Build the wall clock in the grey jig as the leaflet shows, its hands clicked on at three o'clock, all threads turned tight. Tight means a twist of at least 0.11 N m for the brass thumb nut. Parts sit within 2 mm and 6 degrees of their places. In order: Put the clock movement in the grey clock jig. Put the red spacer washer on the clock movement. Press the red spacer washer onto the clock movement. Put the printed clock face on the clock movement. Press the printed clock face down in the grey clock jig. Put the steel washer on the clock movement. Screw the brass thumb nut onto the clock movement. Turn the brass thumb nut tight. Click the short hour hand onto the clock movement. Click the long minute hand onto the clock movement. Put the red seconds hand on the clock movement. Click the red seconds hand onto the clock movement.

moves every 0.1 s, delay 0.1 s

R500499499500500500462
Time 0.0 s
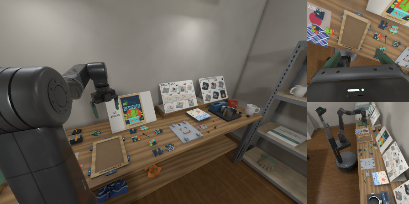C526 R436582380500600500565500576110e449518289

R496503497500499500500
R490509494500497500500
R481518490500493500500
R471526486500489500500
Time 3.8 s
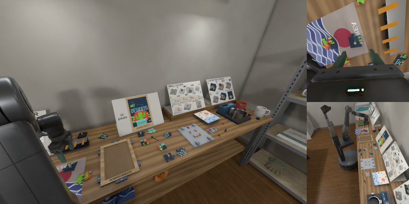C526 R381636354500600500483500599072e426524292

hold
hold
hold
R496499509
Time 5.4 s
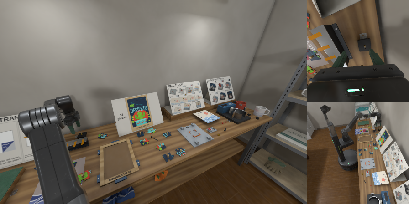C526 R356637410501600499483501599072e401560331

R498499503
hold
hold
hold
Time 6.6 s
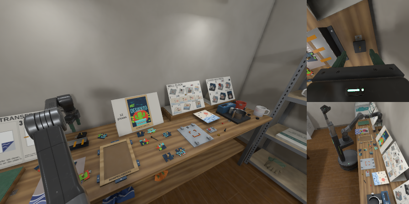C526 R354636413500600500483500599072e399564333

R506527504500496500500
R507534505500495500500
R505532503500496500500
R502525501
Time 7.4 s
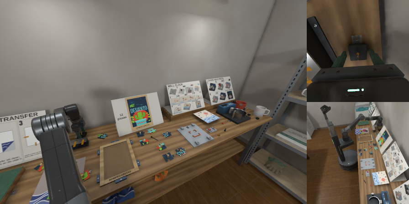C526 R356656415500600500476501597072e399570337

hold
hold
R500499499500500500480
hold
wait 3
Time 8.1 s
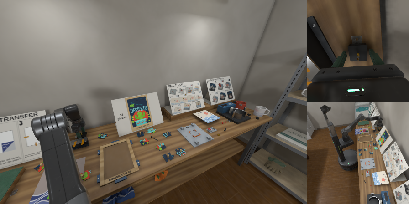C526 R356657415500600500476501597062e398571337

hold
hold
R500498499501500500496
hold
hold
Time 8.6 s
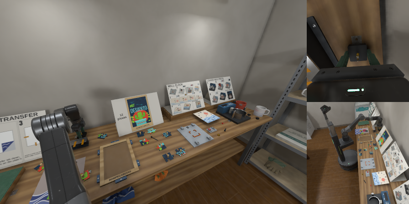C526 R356657415500600500476500597055e398570337

hold
R501489499
R501476499
R501459499
R502450496
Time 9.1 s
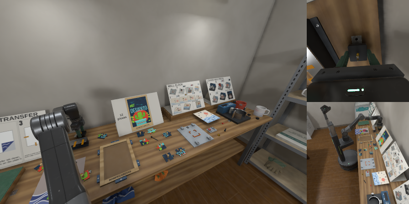C526 R356652415500600500476500597055e399568336

R509454480
R516466463
R521481450
R524493444499500500500
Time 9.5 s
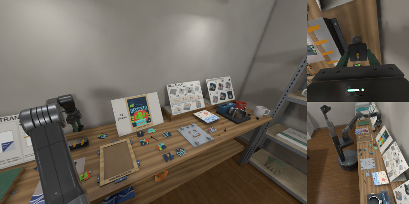C526 R359635410500600501476500597055e405554328

R525499442
R526500442
R528500443
R532500446
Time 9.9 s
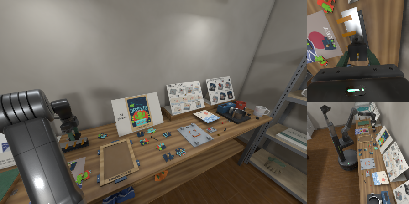C526 R369632386500600500476500597055e415535311

R541501455500503500500
R549502466500507500500
R556504484499516500500
R559506501499524500500
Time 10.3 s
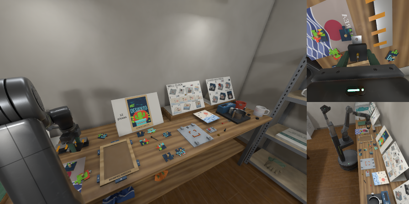C526 R388633364500600501481499598055e428524296

R560506514500528499500
R559506521500530499500
R557505524500531499500
R557506525500531499500
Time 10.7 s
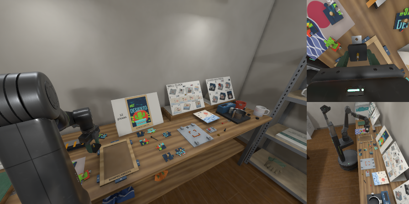C526 R414636368499600500521500598055e438522297

R558506525500531499500
R558506525500532500500
R558505525501531500500
R557506525501528499500
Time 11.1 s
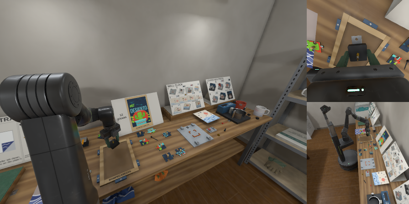C526 R439639379499600499563501577055e445524305

R555505524500524499500
R551505522500521499500
R539504517500515499500
R526502511500509499500
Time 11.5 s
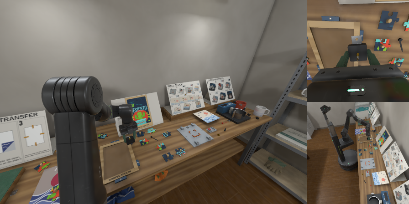C526 R460641388499600500586501552055e453528315

R512500505
R503499501501501500500
R500499500
hold
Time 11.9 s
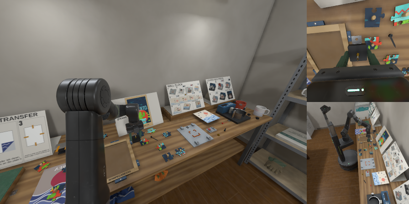C526 R469642392500600500591500541055e455529318

hold
hold
R499500499
hold
R499499499
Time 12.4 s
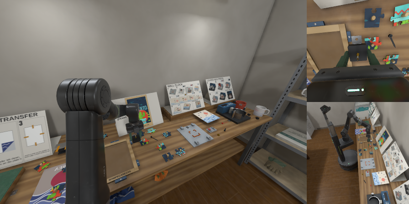C526 R469642392500600500591500541055e455530318

hold
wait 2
B499498500
B495494500
B490487500
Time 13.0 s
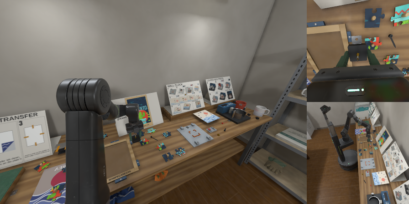C526 R469642392500600500591500541055e456530318

B485479500
B480472500
B476466500
B472461500
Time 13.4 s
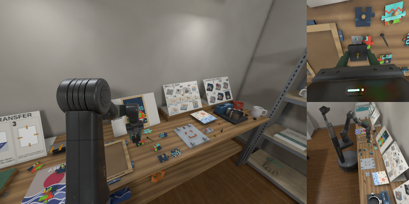C526 R470642392500600500591500541055e456530318

B469456499
B466452499
B464448500
B462446500
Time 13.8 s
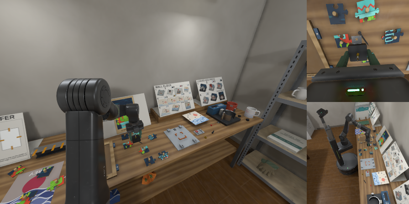C526 R469642392500600500591500541055e456530318

B460444500
R500499499 B460444500
B460444500
B461445499
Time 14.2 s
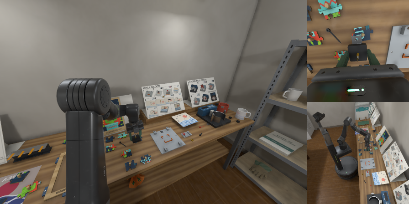C526 R469642393500600500591500541055e455530318

B462446499
B464449500
B467453500
B470458500
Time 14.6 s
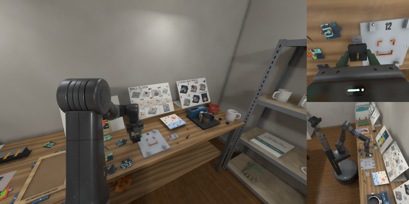C526 R469642392500600500591500541055e455530318

B474463500
B478469500
B482475500
B487482500
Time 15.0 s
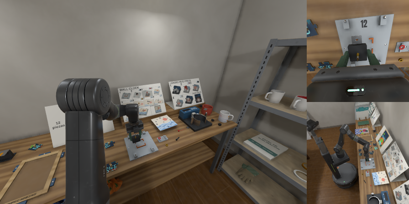C526 R469642392500600500591500541055e455529318

B492489500
B497495500
hold
hold
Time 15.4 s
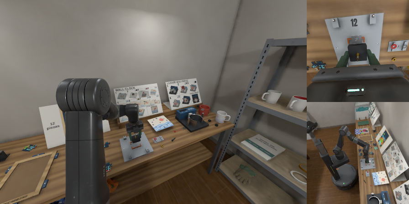C526 R469642392500600500591500541055e455529318

hold
hold
R498509499
R496519499500499500500
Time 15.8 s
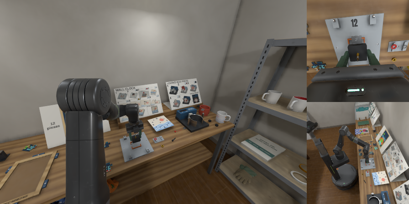C526 R469642392500600500591500541055e455530318

R497524499
R499522499
R500517499
R500511499
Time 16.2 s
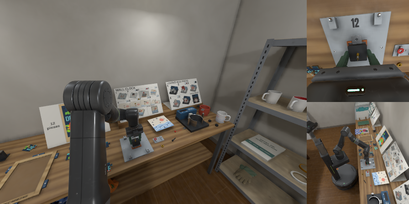C526 R468652392500600500591500542055e455533323

R500505499
hold
R500500499
hold
R500500499500500500511
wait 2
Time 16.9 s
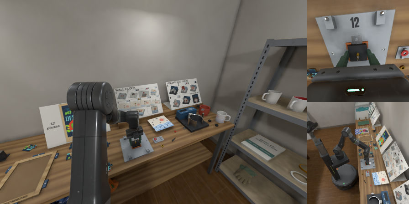C526 R468655393500600500591500542055e455534325

hold
hold
hold
hold
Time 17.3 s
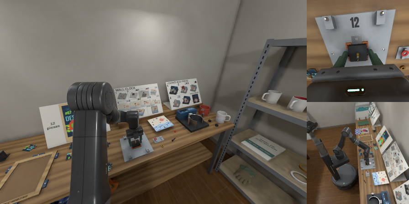C526 R468655392500600500591500542066e455534325

hold
R500488499
R501475500
R508462502
R518458505
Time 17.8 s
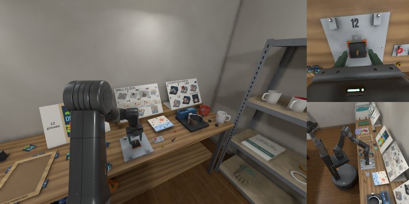C526 R469648393500600500591500542066e455532322

R536475511
R552496517
R558508520
R555509518
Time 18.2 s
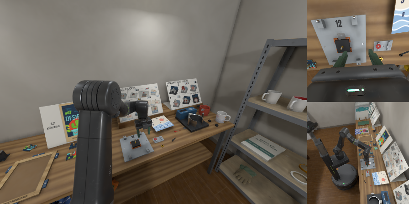C526 R486640399499600500591501542066e461532322

R542507513
R528504509
R513502504
hold
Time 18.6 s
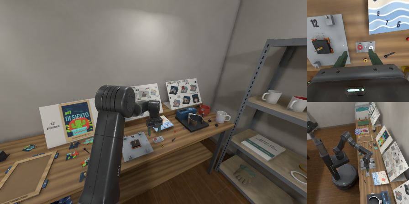C526 R503643405499600500591501542066e470538330

hold
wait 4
R499499499
hold
hold
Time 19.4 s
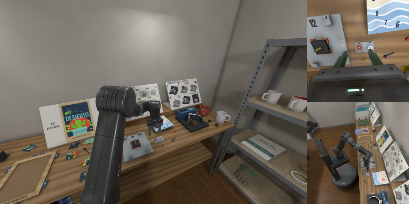C526 R503643405500600500591500542066e471539330

hold
R501507499500501499468
R503515499
R503518499
R502516498
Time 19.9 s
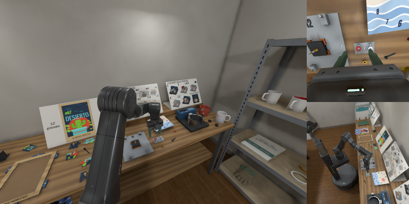C526 R503647405500600500591500541060e471540332

R501513498
R500511499
R500511499
R500510499
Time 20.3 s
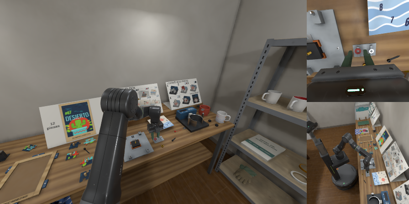C526 R504653404500600500591500541034e472542334

R500506499
hold
hold
hold
R500499499501500500483
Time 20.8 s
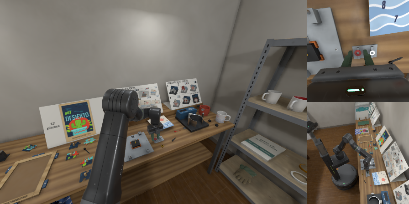C526 R504656404501600500591500541034e472543335

hold
R500499499500500500500
hold
R499499500
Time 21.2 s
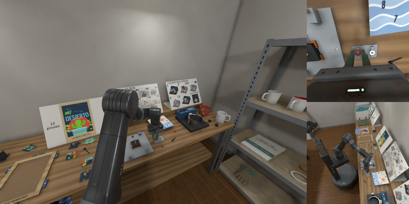C526 R504656404500600500591500541021e472543335

hold
R500499499500500500495
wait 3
R499488499
R498476499500501500500
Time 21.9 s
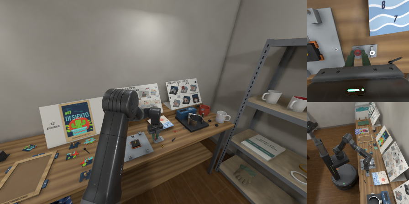C526 R504656404500600500591500541021e472543335

R489464496500505500500
R477460492500512500500
R460473486500526500500
R447493481500540501500
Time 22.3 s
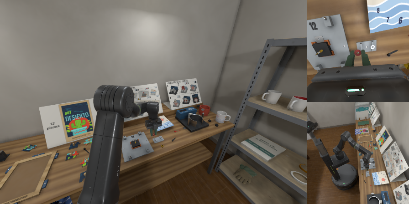C526 R499642403501600500595499532021e468537328

R442502480500544501500
R445503481500541501500
R458502485500530500500
R472501490500518500500
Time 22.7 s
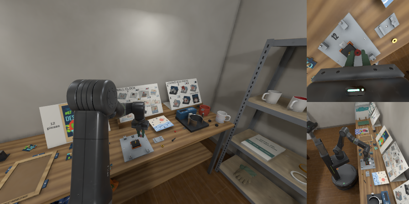C526 R476641395500600500596500473021e458531320

R486500495500509501500
hold
R500499499
hold
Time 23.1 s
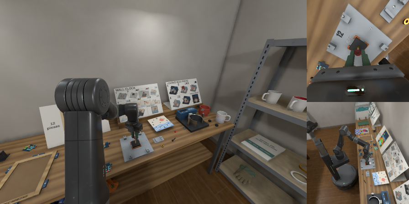C526 R468641393500600500590500456021e455529318

R500501499
R500507499
R500513499
R500515499
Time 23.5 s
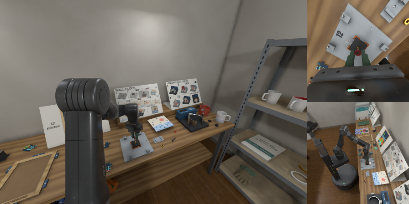C526 R468643393500600500590500457021e455530318

R500514499
R500511499
R500508499
R500505499
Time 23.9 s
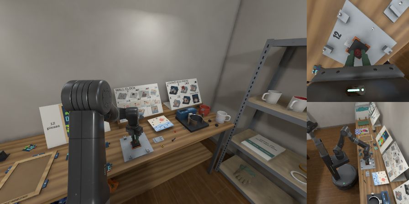C526 R468649393500600500590500457021e455532321

hold
hold
hold
R499499498
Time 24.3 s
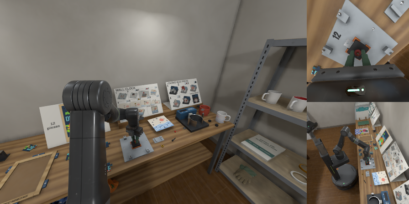C526 R468650393500600500590500457021e455532322

R499497498
hold
R500499499
R500502499
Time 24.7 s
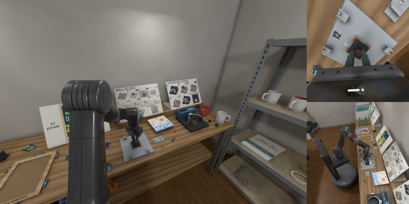C526 R468649392500600500590500457021e455532321

R500503499
hold
hold
hold
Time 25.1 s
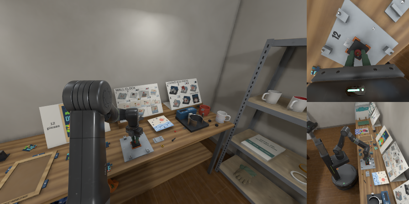C526 R468650392500600500590500457021e455532322

R500504499
R500508499
R500507499
hold
hold
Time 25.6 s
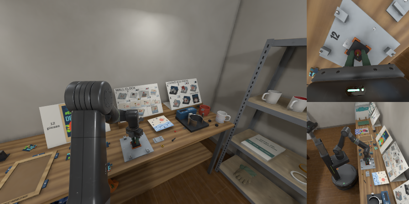C526 R468653392500600500590500457021e455533323

R500500499500500500510
R500500499500500500508
hold
hold
hold
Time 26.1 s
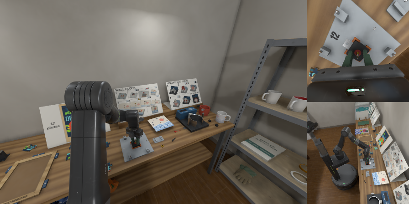C526 R468653392500600500590500457031e455533324

hold
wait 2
R500489500
R500478500
R505465501501501501500
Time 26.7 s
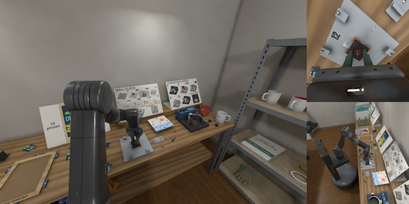C526 R468650392500600500590500457029e455532323

R514461504502503503500
R530474513506507510500
R544492520510512517500
R551502524513516521500
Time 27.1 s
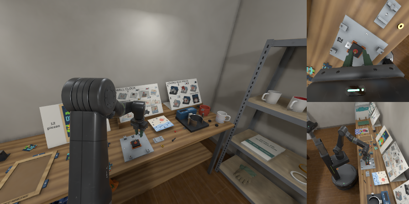C526 R478638397490599507586512450029e460529317

R552503525516517522500
R552503525519518522500
R552502526521519521500
R554501526522518519500
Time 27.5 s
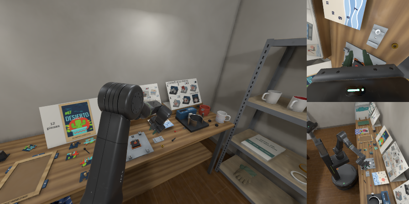C526 R500639408464586537560552439029e478534321

R554501526522517516500
R551502525520515513500
R544505523517512510500
R526511518510507506500
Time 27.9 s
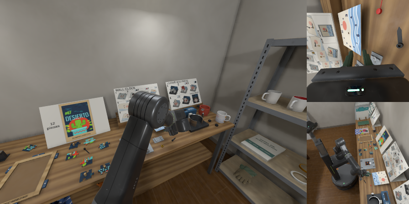C526 R523640420459560569531580448029e497543324

R508515513504503502500
R498510507
hold
R498500499
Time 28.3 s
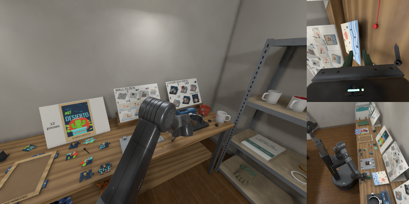C526 R528645424461554574525584452029e504550328

hold
R499501501500500500495
R498507505
R496514510
R493515515
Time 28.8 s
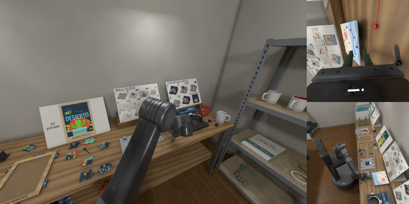C526 R527646426461554574525584452029e504551329

R492512518
R492507516
R493503511
R496500505
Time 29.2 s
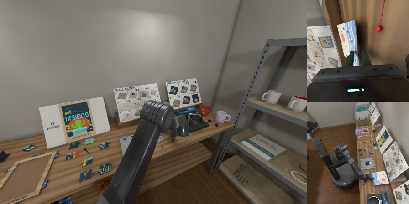C526 R525652432461554574525584452024e504556334

hold
hold
hold
R499498501
R498496502500501500500
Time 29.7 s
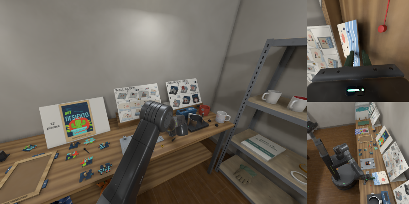C526 R524652434461554574525584452024e503556335

R498492501504501502500
R499490500508500504500
R500490500510500505500
R499489500511500505500
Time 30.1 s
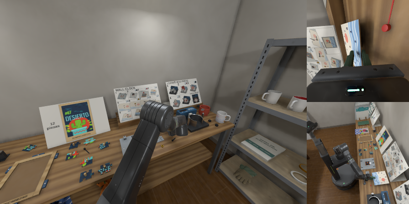C526 R524649435460549578522587457024e504556334

R500489499511500505500
R500490499511500506500
R499492500509500505500
R499493500507499503500
